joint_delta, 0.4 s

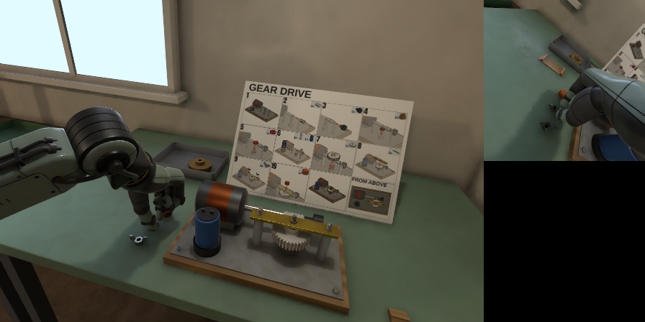R joints 57 4 101 24 -77 -41, 426 -352 30, -1 0 -100, 96 -26 -1, 2, tips 20 41 149, 21 72 150, 8 52 90, -13 48 79. Torso joints 720. Camera -3 -504 410, 88 -4 -47, -1 -100 7

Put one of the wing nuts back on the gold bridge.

R499498485503517493498t500508500i501492500m500500500r500500499
